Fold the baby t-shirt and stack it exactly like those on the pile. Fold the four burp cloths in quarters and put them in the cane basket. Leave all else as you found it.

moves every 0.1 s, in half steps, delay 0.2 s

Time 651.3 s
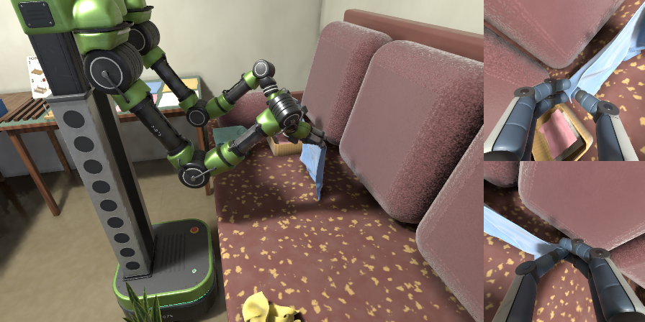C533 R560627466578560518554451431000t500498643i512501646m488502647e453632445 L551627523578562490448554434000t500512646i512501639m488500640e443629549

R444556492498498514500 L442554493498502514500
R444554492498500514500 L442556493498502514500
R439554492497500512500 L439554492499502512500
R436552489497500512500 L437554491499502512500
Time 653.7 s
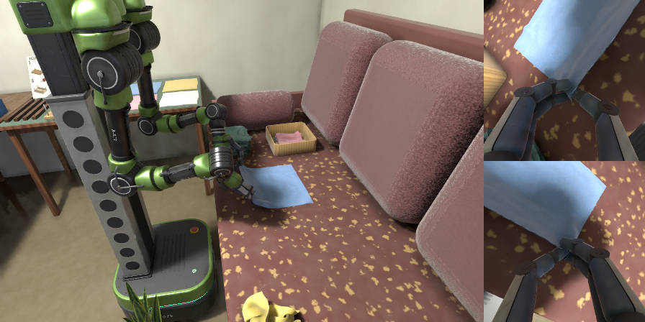C533 R495672456555582515568467434000t500498643i512501646m488502647e393640448 L486672513559579485434537434000t500512646i512501639m488500640e385641558

hold
R497500499
hold
hold
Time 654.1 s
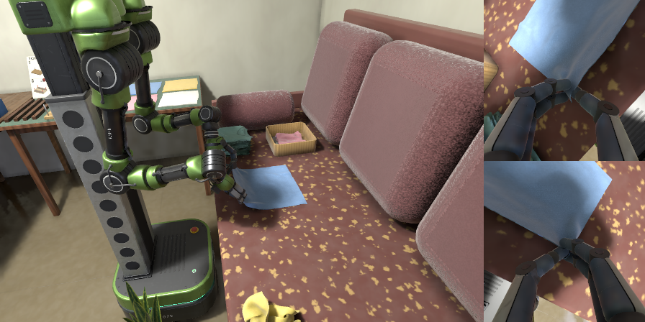C533 R489674455553584515568469434000t500498643i512501646m488502647e389639449 L480674512558580485434536434000t500512646i512501639m488500640e380640561

hold
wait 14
R514490502 L514490502
R531480506501500497500 L530480504503500501500
R546472505 L544472504505502502500
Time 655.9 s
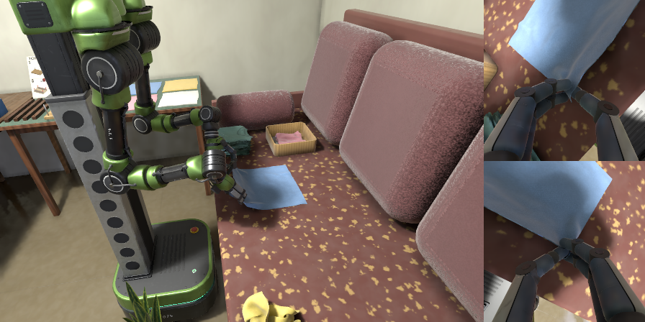C533 R489674455552584515568469434000t500498643i512501646m488502647e389639449 L480674512558580485434536434000t500512646i512502639m488500640e379640561

R551470506501502497500 L548470505
R552468507502502499500 L548468505505502502500
R553470507502502499500 L549468506505500502500
R561476510 L556474508506500504500
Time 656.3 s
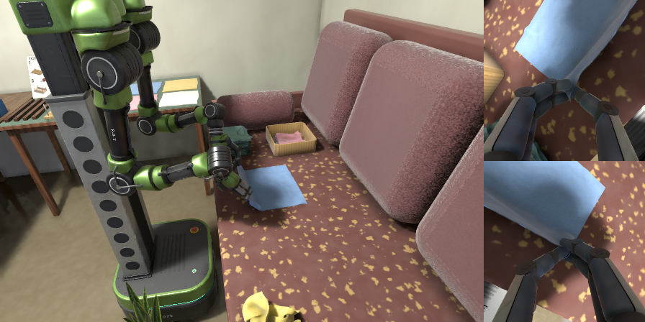C533 R496670456554583515568468434000t500498643i512501646m488502647e397641447 L487670513557581486433536436000t500512646i512502639m488500640e388641557

R570484510501502502500 L565484508505502506500
R577492511499502503500 L571490507505502506500
R582494511498504505500 L576492507505502506500
R582494511498504505500 L574494508505502506500
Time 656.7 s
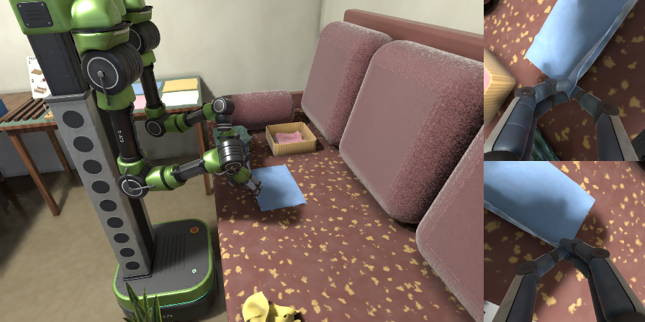C533 R507667457553583515567469433000t500498643i512501646m488502647e409642446 L496667514555583488431537437000t500512646i512502639m488500640e401642553

R580496512498502505500 L574496508505504506500
R573502511499502507500 L570504508505504506500
R568510509497502508500 L565512508506504508500
R562518507498502510500 L561520508504502509500
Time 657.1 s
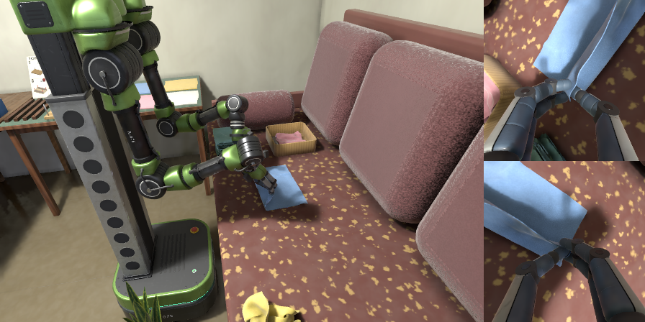C533 R520667459551585513567470432000t500498643i512501646m488502647e424641445 L509666515552585489429536439000t500512646i512502639m488500640e414640550

R561522508498502510500 L558524507504502509500
R559526509498502510500 L556526508504504509500
R559526509496502511500 L556528508504504509500
R553532507496502511500 L551532506504504509500
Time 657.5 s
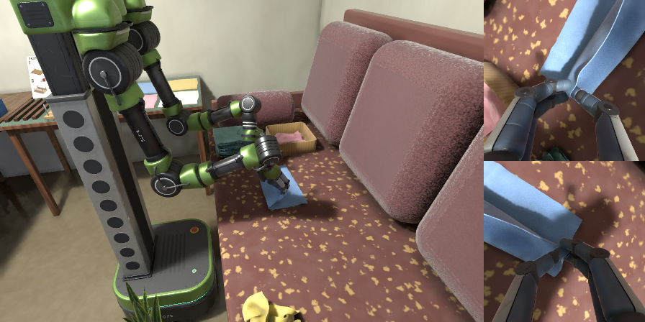C533 R529669460547588512568473432000t500498643i512501646m488502647e432639445 L518669516548587491427534441000t500512646i512502639m488500640e423638549

R549538506499502512500 L546540505504502509500
R543544507499502512500 L540544506504502509500
R537544505499502512500 L536544506503502507500
R526532504499502507500 L524532505501502506500
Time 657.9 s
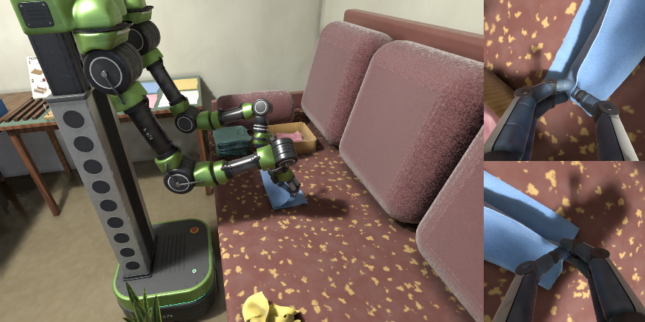C533 R540676461540591510569477431000t500498643i512501646m488502647e445636445 L527676517542590492423531444000t500512646i512502639m488500640e434633547

hold
hold
hold
hold
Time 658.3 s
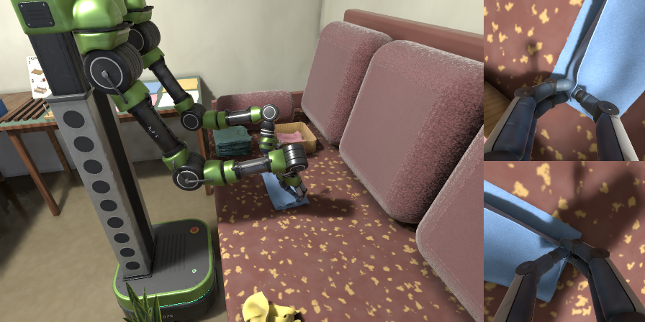C533 R544681461537593509569480431000t500498643i512501646m488502647e449634445 L531681518539592492422528445000t500512646i512502639m488500640e439631547

hold
R508500503 L501500502
R515502504 L503502501
R513500505
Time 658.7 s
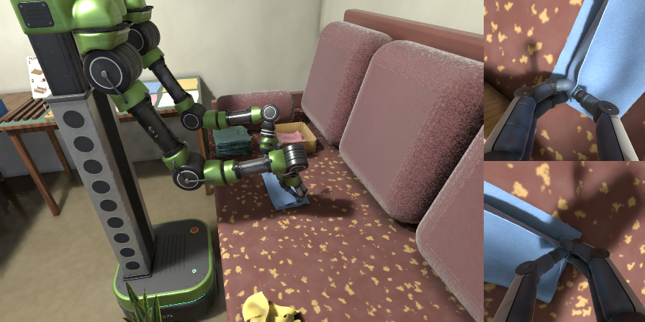C533 R544681461537593509569479431000t500498643i512501646m488502647e449634445 L531681518539592492422528445000t500512646i512502639m488500640e439631547

R508500503
hold
hold
hold
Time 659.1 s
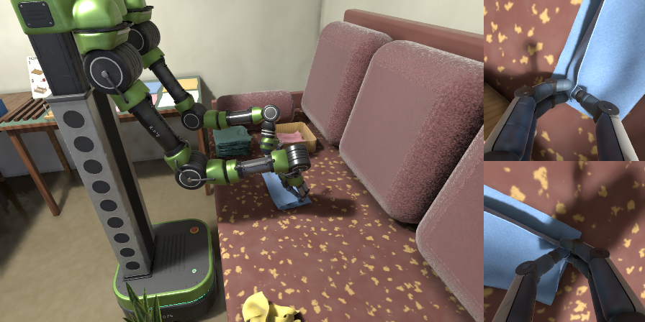C533 R546681462537593509569479431000t500498643i512501646m488502647e451633445 L532681518539592492422528445000t500512646i512502639m488500640e439631547

Rt500521487 Lt500505499i500481508m500483507
Rt500510493i500492494m500490493 Lt500515499i500468509m500470507
Rt500490500i500511499m500510499 L498498501t500520499i500465507m500466506
Rt500476502i500519500m500519500 Lt500513500i500483501m500483501
Rt500474504i500520502m500519501 Li500496500m500496500
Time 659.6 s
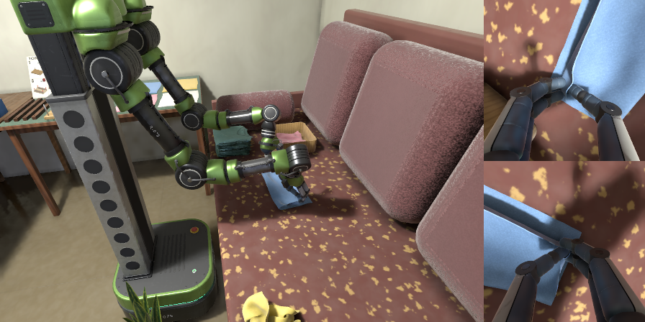C533 R546681462537593509569479431000t500498643i512502646m488503646e451633445 L532682518539592492422528445023t500521645i512481647m488481646e439631547

Rt500477503i500521502m500522501 Lt500503501
Rt500491501i500511501m500511500 Lt500501501i500501500m500501500
Rt500498500 Lt500496500i500503499m500503499
Ri500501500 Lt500493499i500506499m500505499
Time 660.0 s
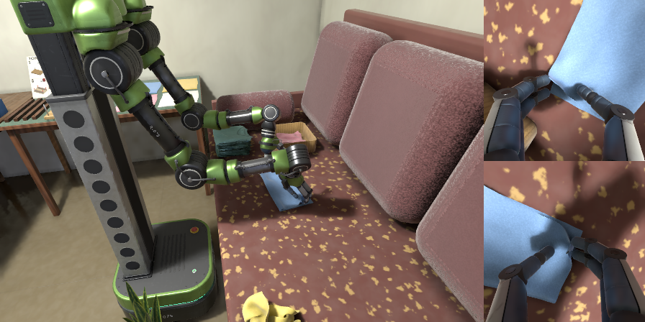C533 R546681462537593509569479431036t500471646i512524647m488525647e451633445 L532681518539592492422528445041t500529645i512471647m488471647e439631547

Lt500495499i500504499
R498496501t500501500
Rm500499500 Lt500506501i500497501m500497501
Li500497501
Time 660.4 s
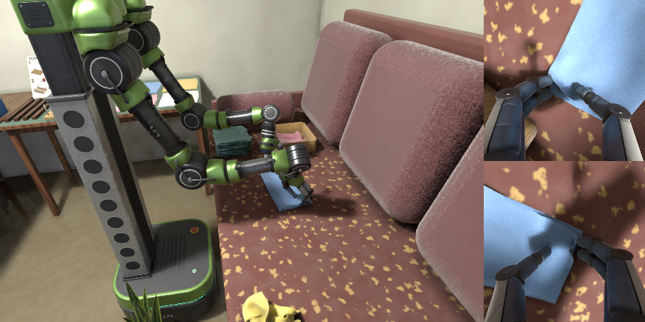C533 R546681462537593509569479431039t500471646i512527647m488528646e451633445 L532681518538592492422528445031t500523644i512475646m488475646e439631547

hold
Li500499500m500499500
L498498501t500503501
R498498501
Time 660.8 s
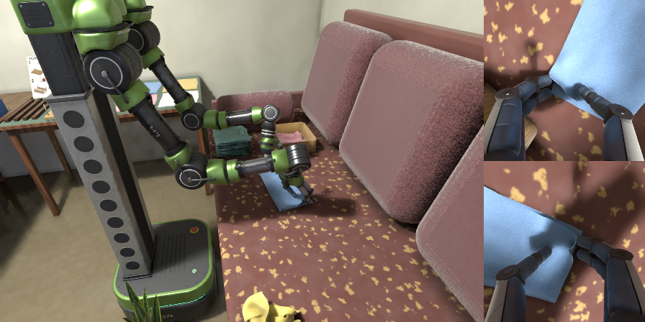C533 R546681462537593509569479431038t500472646i512527647m488527646e451633445 L532681518539592492422528445039t500528645i512472647m488472647e439631547

R498492501 L497494499
R498488501 L496490500t500503500
R498484501 L496486500
R498484501 L496484502t500501500
L498486501t500499500
R498492501 Lt500498500
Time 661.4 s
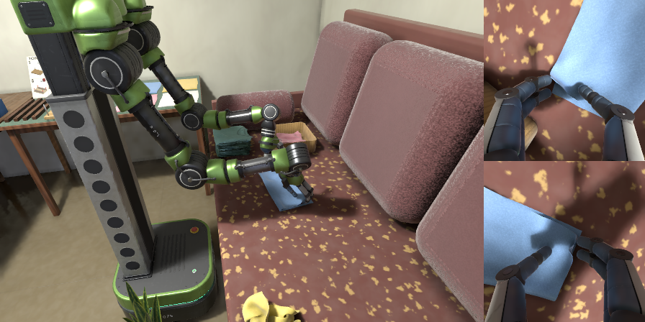C533 R546680462537593509569479431038t500472646i512527647m488527646e452633445 L532680518538592492422528445041t500531646i512472647m488472647e439631547

hold
hold
hold
R487488515501506502500t500502500i500498500m500499500 L500492500498490505500
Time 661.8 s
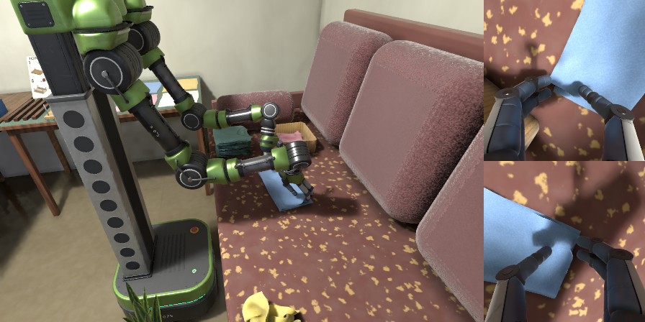C533 R546679462537593509569479431038t500472646i512527647m488527646e452633445 L532679518539592492422528445040t500529646i512472647m488472647e439631547

R476480530503510501500t500503499 L502486499495478509500
R469472543504514500500t500508498i500493498m500494499 L504482498492468512500
R466468546504516500500t500502500i500498500m500499500 L504480498491464513500
R464468547504516500500t500506499i500495499m500495499 L504480498491464515500
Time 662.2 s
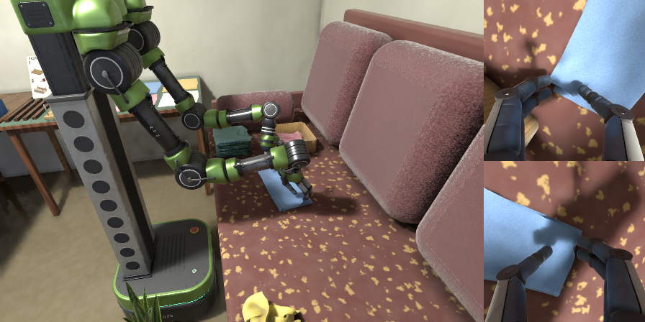C533 R544677465536593508567480428034t500474645i512525647m488526646e449634446 L532678518536593494425525439040t500529646i512472647m488472647e440630547

R466468546504516500500t500498501i500501501m500501501 L505480498491464515500
R465468549504516500500m500501501 L505480496491464515500
R467468548505516502500 L505480498491464515500
R465468549505516502500 L504478498491464513500
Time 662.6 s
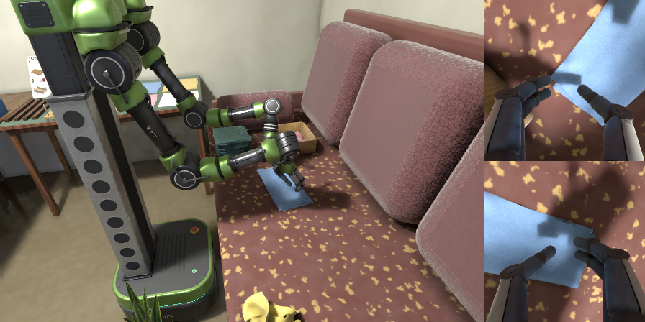C533 R539673471537593507561482423026t500478644i512522646m488522646e445636448 L533675518530595496435517426040t500529646i512472647m488472647e442629547

R465470549504516500500t500499500i500501500 L504480498491462515500
R461484550504518500500 L503490497493460514500
R459502554503520501500 L503500497496458515500
R458514557504520500500 L500508496498458514500
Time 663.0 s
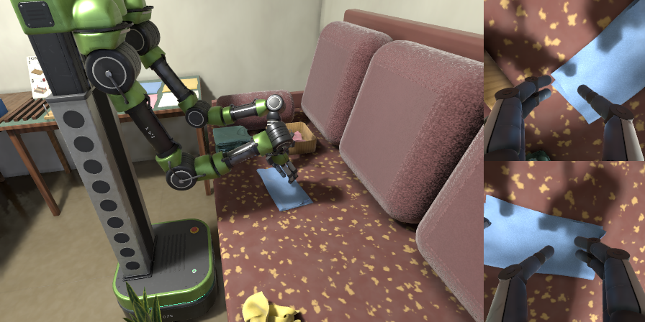C533 R534667480537593506553484416031t500475645i512523647m488524647e439637450 L534672517522597497453508412040t500529646i512472647m488472647e445628547

R458520558504520498500 L500510496498458514500
R457520559504520498500 L500512496499458513500
R457522559504520498500 L500512496499456513500
R457522559504520498500 L502512495499456513500
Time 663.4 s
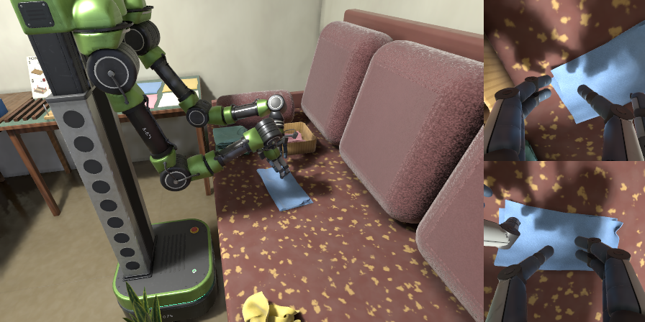C533 R528669488538593504544486411032t500475645i512524647m488524647e434639451 L534673517515599499472504404040t500529646i512472647m488472647e445628547

R457522559504520498500 L502512495498456514500
R457522561504520498500 L502512495498458514500
R457520561504520498500 L500512496498458514500
R457522559504520498500 L501512497499458513500
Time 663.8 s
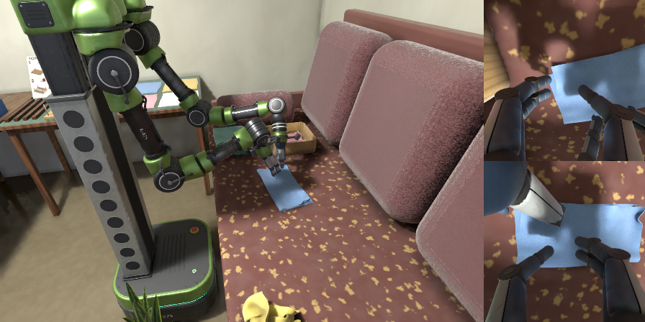C533 R520673499538592500532487406032t500475645i512524647m488524647e426640451 L534675516506600502499502400040t500529646i512472647m488472647e446627546

R458520557504518498500 L501510497499458513500
R468514541504512498500 L501508497500470509500
hold
hold
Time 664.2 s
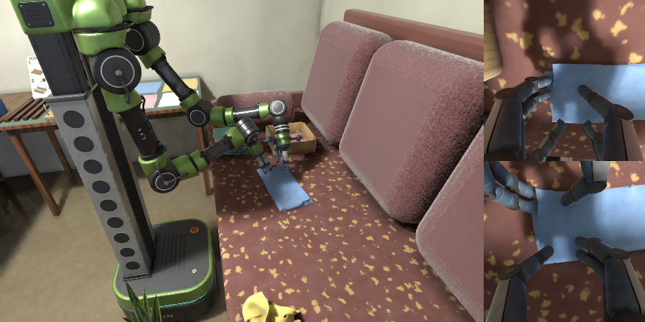C533 R514676508539592497521488403032t500475645i512524647m488524647e422641451 L534677515497600502522502403040t500529646i512472647m488472647e447626546

hold
hold
R500516500 L496516502500500500500
R499532498 L497532503
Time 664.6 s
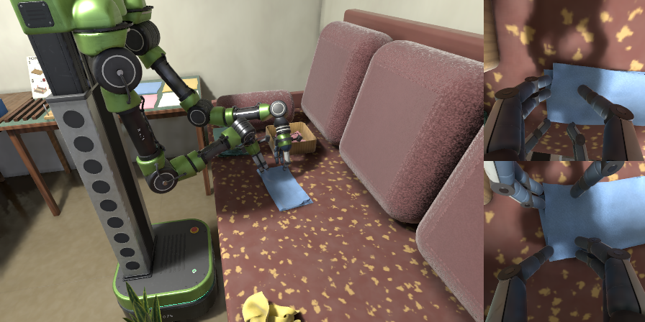C533 R513677510539592498520489403032t500475645i512524647m488524647e421641451 L534678515496600501527502404040t500529646i512472647m488472647e447626546

R499536498 L497536503
R499528498500502500500 L498528501
R497516499 L498516501
R498508501
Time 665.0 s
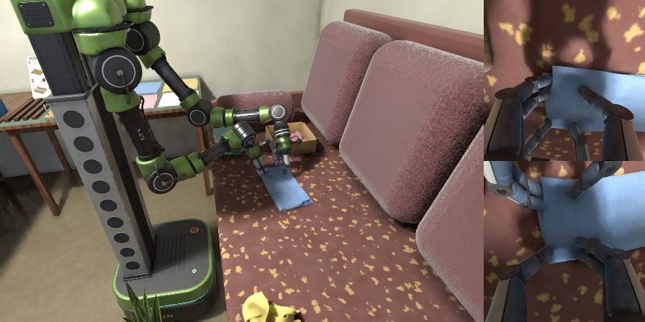C533 R513682510539592498520489403032t500475645i512524647m488524647e421641451 L534683515496600501527502404040t500529646i512472647m488472647e447627546

hold
hold
Lt500501500
Rm500499500
Rt500504501i500495500m500495500 Lt500496500i500505500m500505500
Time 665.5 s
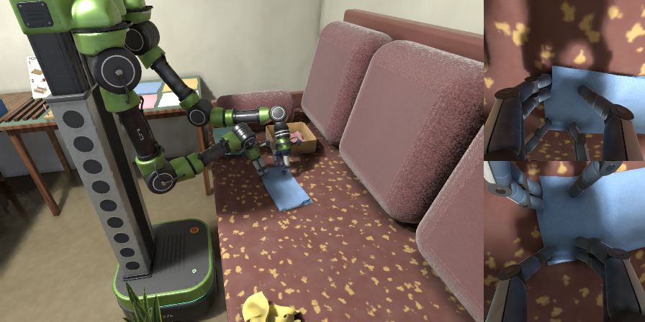C533 R513683510539592497519489402032t500475645i512524647m488525647e420641451 L534683515496600501527502404039t500529645i512472647m488472647e447626546

hold
Rt500504500i500495500m500495500 Li500505500m500505500
Rt500506500i500495500m500495500 Lt500496501i500505500m500505500
Ri500495500m500495500 Li500505500m500505500
Rt500505500i500495500m500495500 Lt500496500i500505500m500505500
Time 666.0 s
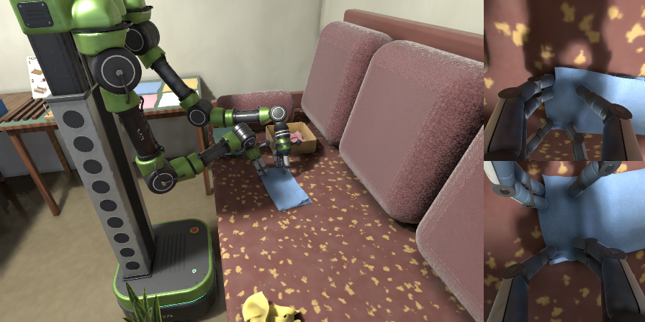C533 R513683510539592497519489402021t500480646i512518647m488520647e421641451 L535683515496600501527502404030t500525645i512477647m488478647e447627546

Rt500505500i500495500m500495500 Lt500495500i500505500m500505500
Rt500505500i500495500m500495500 Lt500495500i500505500m500505500
Rt500505500i500494500m500494500 Lt500495500i500505500m500505500
Rt500506500i500494500m500494500 Lt500495500i500505500m500505500
